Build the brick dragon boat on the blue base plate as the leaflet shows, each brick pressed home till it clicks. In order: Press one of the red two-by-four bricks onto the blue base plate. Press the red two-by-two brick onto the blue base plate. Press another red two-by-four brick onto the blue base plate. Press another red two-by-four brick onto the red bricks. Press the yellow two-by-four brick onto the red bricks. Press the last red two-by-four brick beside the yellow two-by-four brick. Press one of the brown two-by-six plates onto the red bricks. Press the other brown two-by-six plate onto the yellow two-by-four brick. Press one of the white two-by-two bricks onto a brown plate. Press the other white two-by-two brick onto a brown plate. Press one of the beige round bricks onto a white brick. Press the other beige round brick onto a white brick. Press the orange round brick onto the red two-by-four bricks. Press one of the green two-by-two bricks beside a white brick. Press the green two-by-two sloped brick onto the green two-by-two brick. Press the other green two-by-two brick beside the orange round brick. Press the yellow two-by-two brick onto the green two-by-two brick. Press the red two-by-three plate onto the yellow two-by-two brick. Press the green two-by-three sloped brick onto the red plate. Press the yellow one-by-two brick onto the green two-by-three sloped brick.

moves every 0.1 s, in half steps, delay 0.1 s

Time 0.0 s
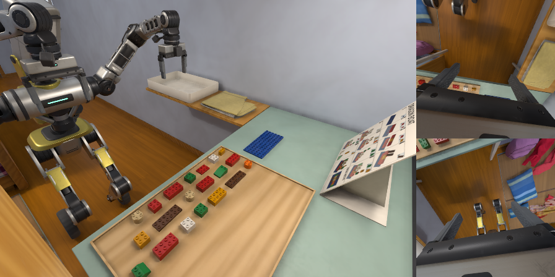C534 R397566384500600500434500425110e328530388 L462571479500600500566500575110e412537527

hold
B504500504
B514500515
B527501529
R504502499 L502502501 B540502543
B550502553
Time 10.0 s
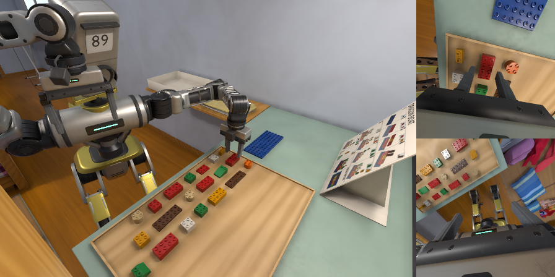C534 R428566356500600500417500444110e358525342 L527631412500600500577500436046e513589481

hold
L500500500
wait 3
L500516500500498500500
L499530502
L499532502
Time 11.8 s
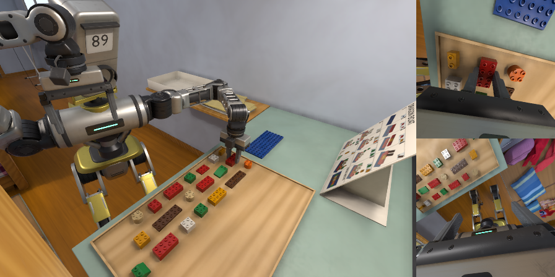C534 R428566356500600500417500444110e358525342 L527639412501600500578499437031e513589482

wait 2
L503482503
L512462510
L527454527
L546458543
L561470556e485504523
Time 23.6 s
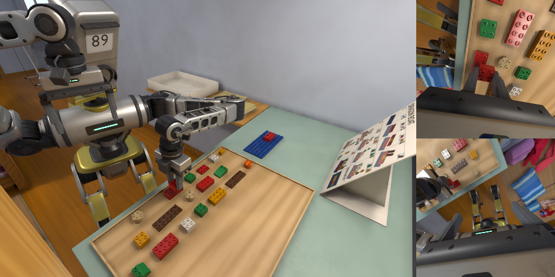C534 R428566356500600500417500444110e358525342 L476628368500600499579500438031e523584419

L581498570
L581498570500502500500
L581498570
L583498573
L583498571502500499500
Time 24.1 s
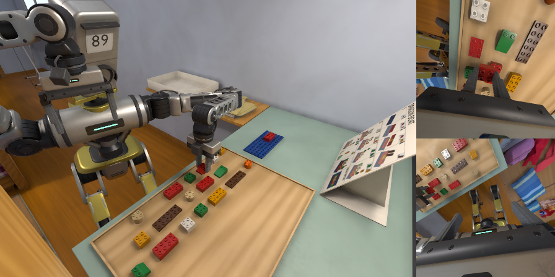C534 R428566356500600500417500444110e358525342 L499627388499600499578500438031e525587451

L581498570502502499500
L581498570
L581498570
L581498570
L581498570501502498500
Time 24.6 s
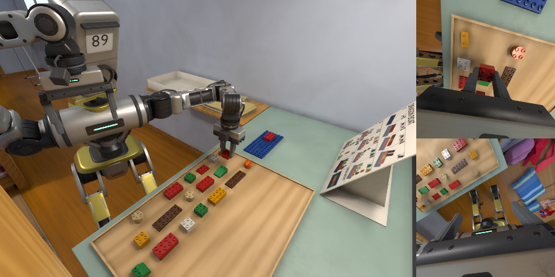C534 R428566356500600500417500444110e358525342 L522627408500600500578500437031e517589476

L583498571
L581498570
Re501500498 L582498568e482508524
L582498568500502500500
L583498571
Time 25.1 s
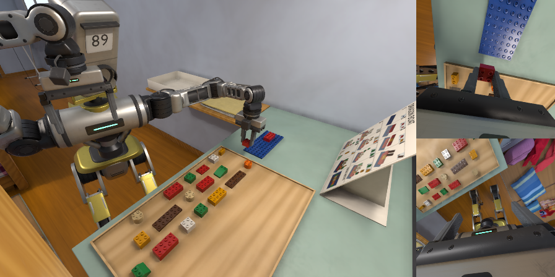C534 R428566356500600500417500444110e358525342 L545626427500600500577500436031e509589487

L581498570
L574500561
L564502552501502498500
L549506540
L534512527
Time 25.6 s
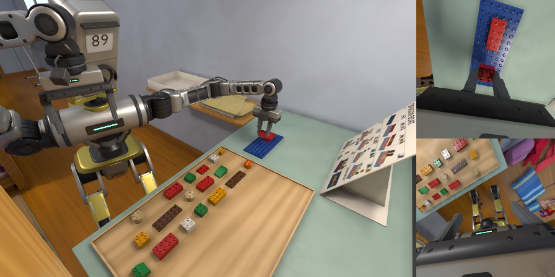C534 R428566356500600500417500444110e358525341 L564626445499600499576500435031e509589487

L517514511
L506512502
hold
L501502498
hold
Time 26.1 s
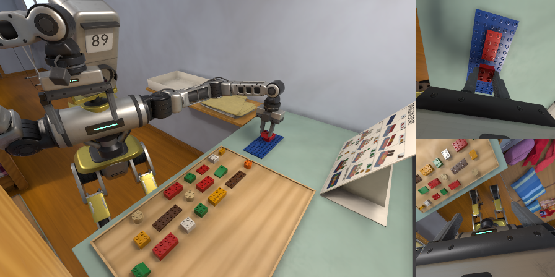C534 R428566356500600500417500444110e358525341 L568629447500600500576500435031e509589487

hold
L500518500
L500534500500502500500
L500534500
L500524500
L501518502
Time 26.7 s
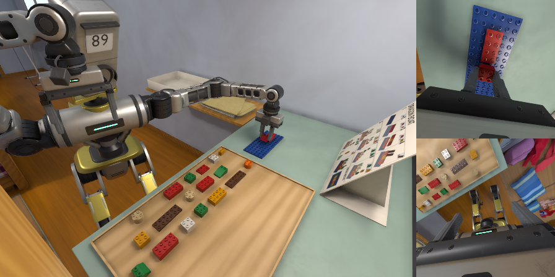C534 R428566356500600500417500444110e358525341 L568635447500600500575500434031e509589487

L503512503
L503508503
L502506501
L500510500
L500514500
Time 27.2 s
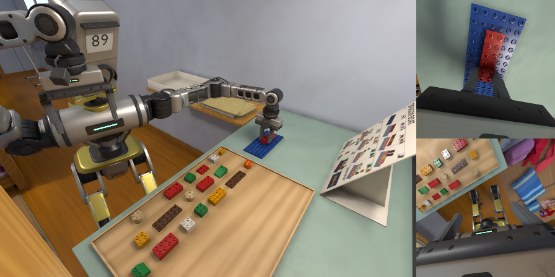C534 R428566356500600500417500444110e358525341 L568638447500600500575500434031e509589488

L500520500
L500526500
hold
hold
L500514500
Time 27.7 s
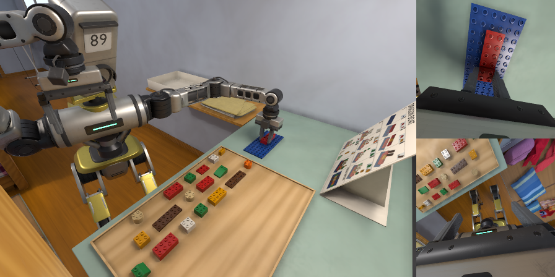C534 R427566356501600500417500444110e358524341 L568638447500600500576499434031e509589488

L500504500
L500498500
L500494500
hold
L499496502
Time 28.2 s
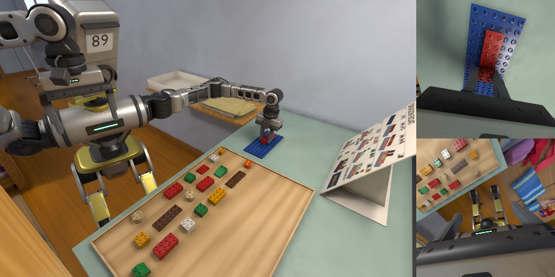C534 R428566356500600500417500444110e358525341 L568638447500600500575500434031e509589488

L499502502
L500506500
L500512500
L500514500
L498518499
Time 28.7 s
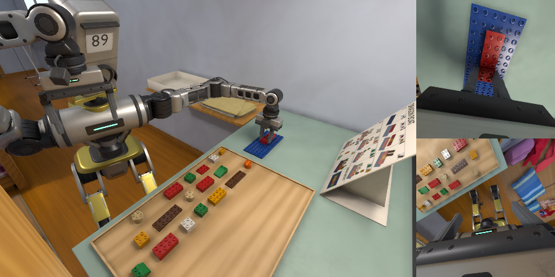C534 R428566356500600500417500444110e358525341 L568638448500600500575500434031e509589488

L500522500
hold
L500518500
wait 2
L500508500
L500500500501500502516
hold
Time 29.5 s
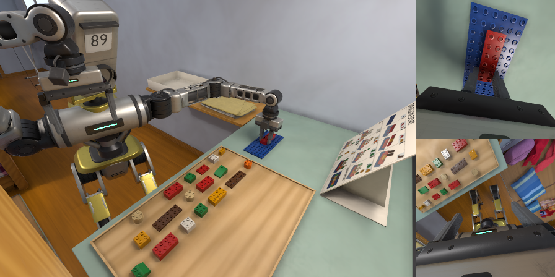C534 R427566356500600500417500444110e358525341 L568639448501600500576499434031e508589488

hold
hold
L498496499
L493480496
L487462488
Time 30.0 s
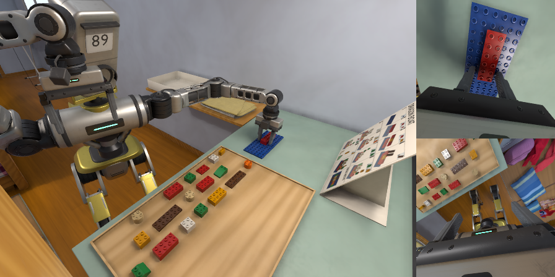C534 R428566356500600500417500444110e358525342 L568638447500600500576500434047e509589488

L471458471e502504501
L455466453e502506501
L440478441e500502500
L433488432500502500500e505500497
L429494429e507502492
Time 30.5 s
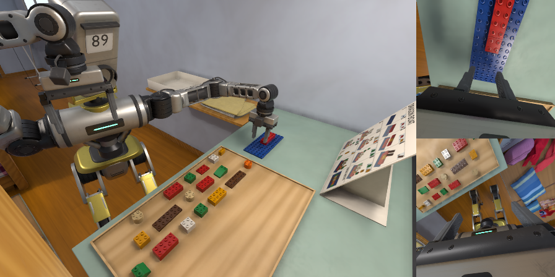C534 R428566356500600500417500444110e358525342 L556629436500600500575500434047e509589488

L429498429
L430498427
L430498427
L427498428
L427498428
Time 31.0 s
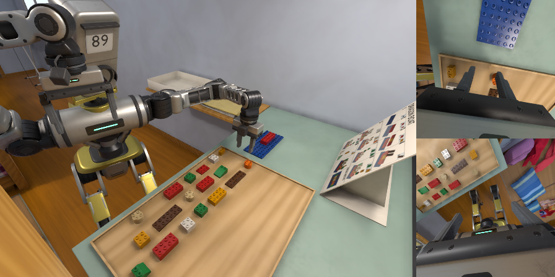C534 R428566356500600500417500444110e358525342 L537629416500600500575500434047e512589483

L429498429
L429498429
L429496429e528494435
L429496429e528488427
L430498427500502500500
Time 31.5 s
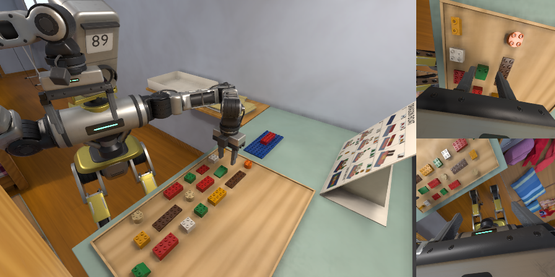C534 R428566356500600500417500444110e358525342 L517628396500600500575500434047e520589468

L431500430
L439504438
L448510449498500501500
L465518464
L479522479
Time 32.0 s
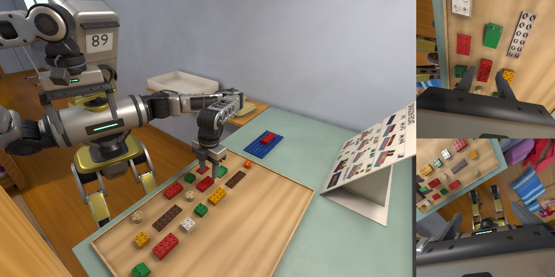C534 R428566356500600500417500444110e358525342 L500629379500600500574500433047e526587447

L490514491
hold
hold
hold
L500516500
L500532500
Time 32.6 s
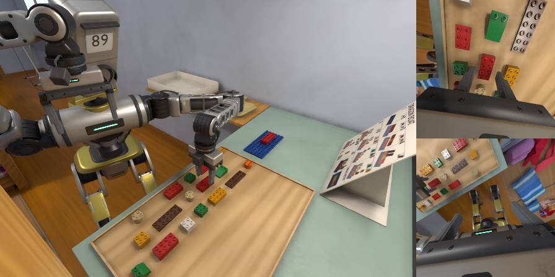C534 R428566356500600500417500444110e358525341 L498632378500600500574500433047e526588443

L502534501
L500528500
L500516500
hold
hold
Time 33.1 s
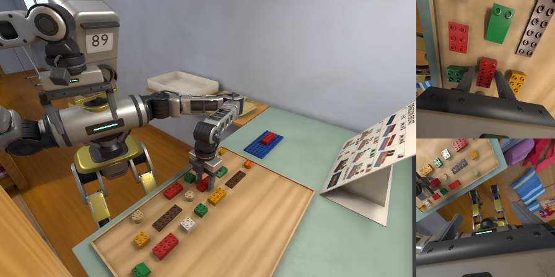C534 R428566356500600500417500444110e358525341 L498639378500600500574500433047e526591444

L500498500500500500460
L500500500500500500460
L500500500500500500470
hold
hold
L500502500
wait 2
L503482503
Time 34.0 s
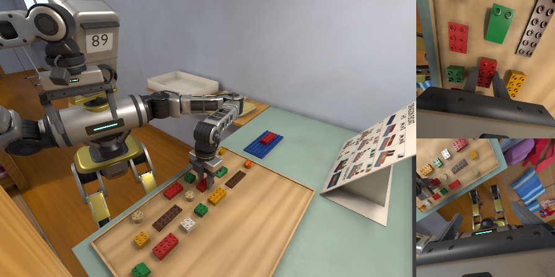C534 R428566356500600500417500444110e358525341 L498639378500600500574500433031e526591444

L510462509
L525452522
L541454539
L555468554
L564482565
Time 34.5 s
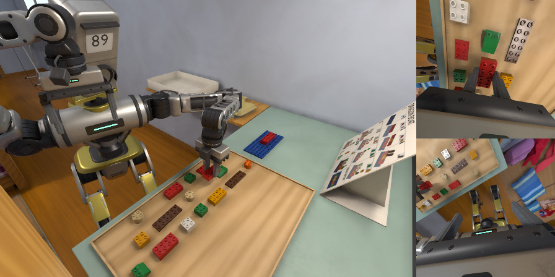C534 R428566356500600500417500444110e358525341 L505629384500600499574500433031e525588450

L569492569
L571498569
L571498569
L569498569501498498500
L569498569
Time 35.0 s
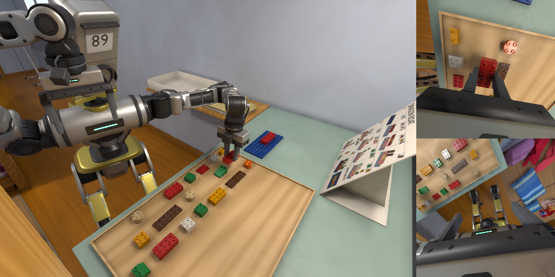C534 R428566356500600500417500444110e358525341 L525627403500600499575500433031e519589472

L571498569
L571498569
L569498569
L569498569502498501500e487504523
L570498567e491506516
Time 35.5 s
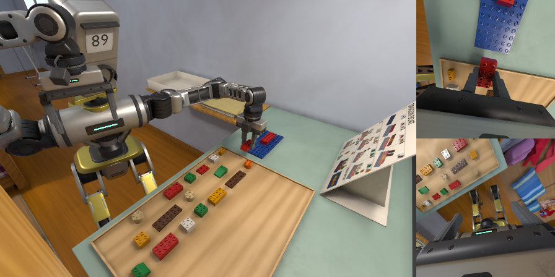C534 R428566356500600500417500444110e358525341 L544626422500600500575500434031e512589484

L563500561e495504511
L553502553e493502508
L540508541
L529512528
L515512513
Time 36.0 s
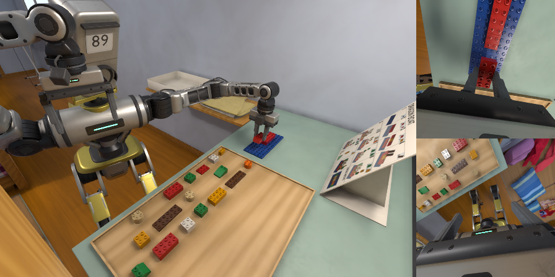C534 R428566356500600500417500444110e358525342 L559627437500600500575500434031e510589486

L505512504
hold
hold
hold
L498518499
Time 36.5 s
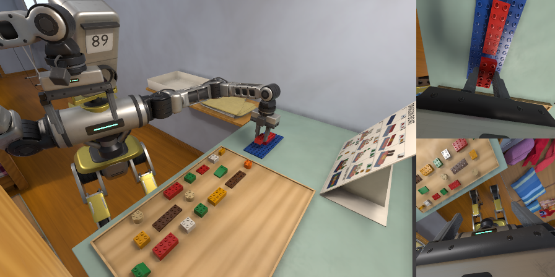C534 R428566356500600500417500444110e358525342 L560629438500600500576500434031e510589487

L498536499
L500536500
L500526500498500499500
L501518502
L503512503
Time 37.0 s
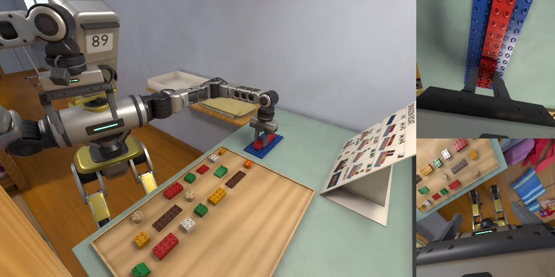C534 R428566356500600500417500444110e358525342 L560637438500600500576500434031e509589488

L503508503
L502506501
L500510500
L500516500
L499524502
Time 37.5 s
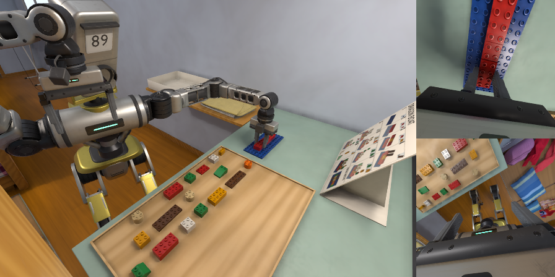C534 R427566356500600500417500444110e358525342 L561638438501600499576499435031e508589488

L499532502
L499530502
hold
hold
L499514502
L499502502501500502516
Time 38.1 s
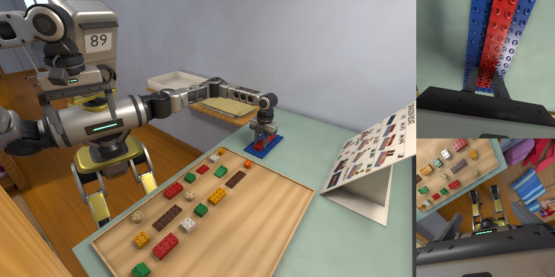C534 R427566356500600500417500444110e358525341 L561639438501600499576499435031e508589488

L500500500
hold
hold
L498496499
L496478499
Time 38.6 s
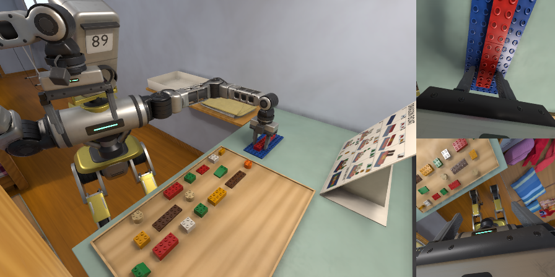C534 R428566356500600500417500444110e358525342 L561639438500600500576500435047e508589488

L490458493
L471450477
L451452460
L434468449
L422484439
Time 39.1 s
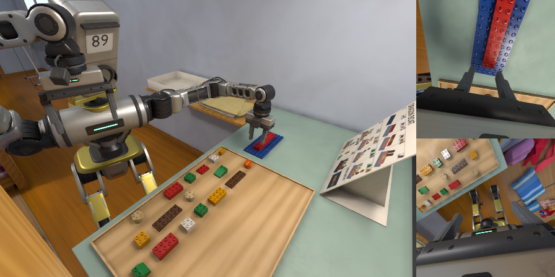C534 R428566356500600500417500444110e358525342 L552628432500600500576499435047e509589488

L417494436
L416500433
L416502433
L416502433
L417502434
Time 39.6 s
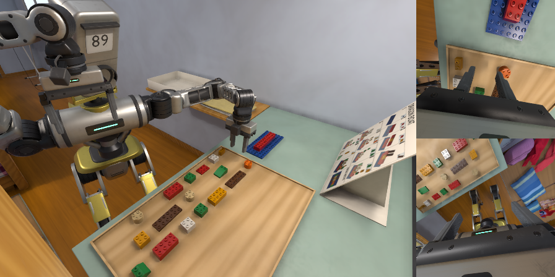C534 R428566356500600500417500444110e358525342 L529627414501600500576500435047e512589483

L416500433
Re500498500 L415500435e533492437
L415500435
L417500434
L417502436
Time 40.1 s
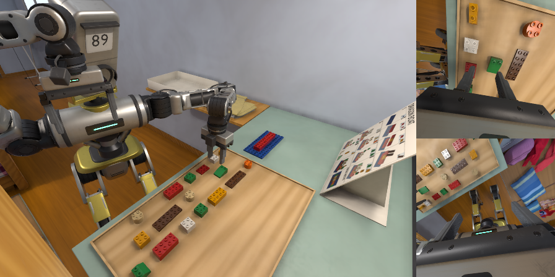C534 R428566356500600500417500444110e358524342 L506627396500600500576500435047e521587467

L417500436
L416500433
L416502433e505488385
L419504436500500500500e496484388
L429506443
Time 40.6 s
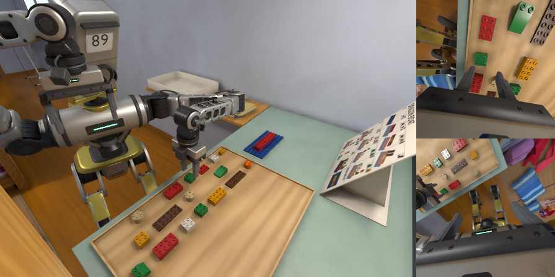C534 R428566356500600500417500444110e358524342 L483627378500600500576500434047e526585437

L441512453
L458518467
L475522480
L488516490
hold
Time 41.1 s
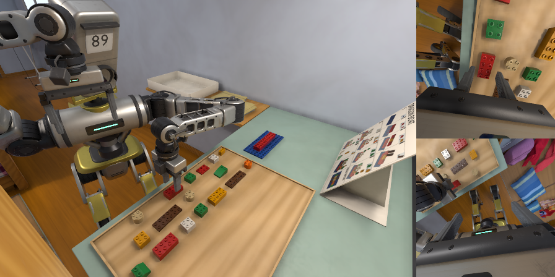C534 R428566356500600500417500444110e358525342 L470631368500600500576500435047e523584417

hold
hold
L500514500
L500530500
L499534502
L499528502
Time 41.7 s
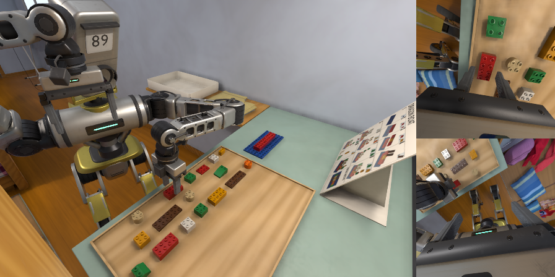C534 R428566356500600500417500444110e358525342 L470635368500600500576500434047e523587417

L500516500
hold
hold
L500500500500500500460
L500500500500500500460
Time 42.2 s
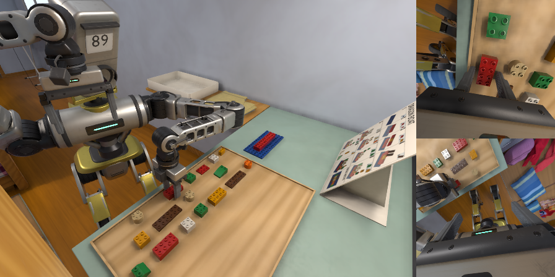C534 R428566356500600500417500444110e358525342 L470639368500600500576500434047e523589417

L500500500500500500460
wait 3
L500502500
hold
hold
L505480504
L514460510
L532454526
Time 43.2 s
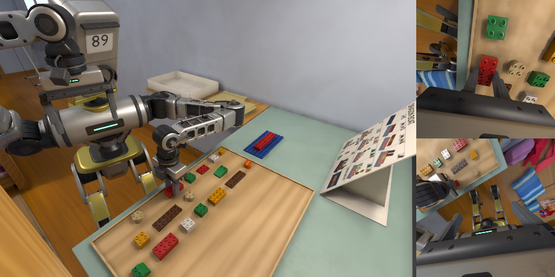C534 R428566356500600500417500444110e358525342 L471636369500600500576500434031e523588418

L550458542
L566470557
L575482564e510496614
L580490568
L580494568
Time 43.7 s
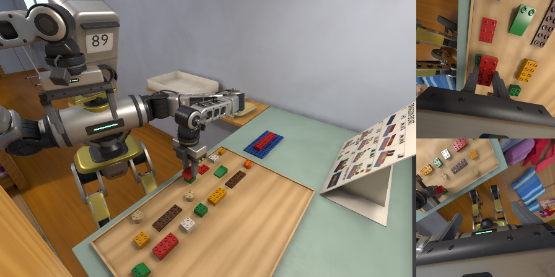C534 R428566356500600500417500444110e358525342 L488627383500600499576500434031e526585439

L580496568
L582494568
L582494568
L582494568
L580496568
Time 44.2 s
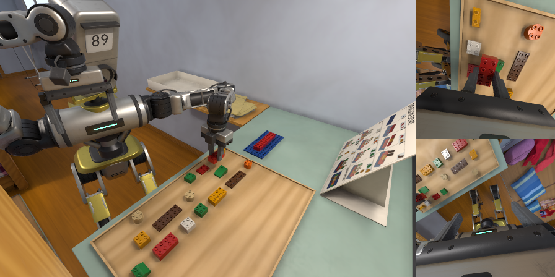C534 R428566356500600500417500444110e358525341 L510626402500600500576500434031e520588469

L580494568
L580494568
L580494568
L582494568
L583494566e485506523
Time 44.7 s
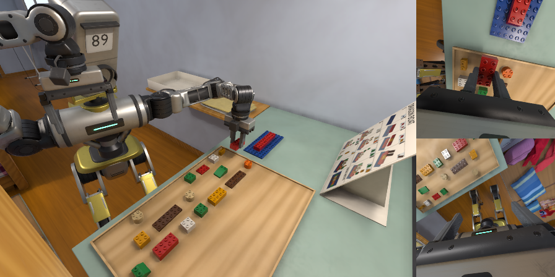C534 R428566356500600500417500444110e358525342 L533624421500600500576500435031e511589485

L581496566e490508514
L580496568e493504510
L582494568e497500503
L583494566e506498495
L581494564e510500488
